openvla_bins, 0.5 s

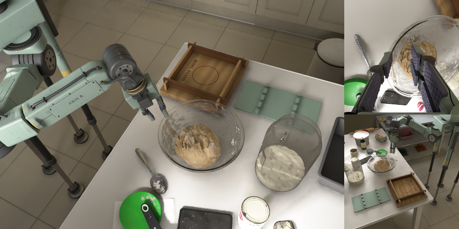R -46 -6 910, 32 48 82, 89 -46 -8, 31. Base. Camera 912, -6 -59 -81

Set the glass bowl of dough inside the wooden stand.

130 195 128 135 145 115 66 128 128 128
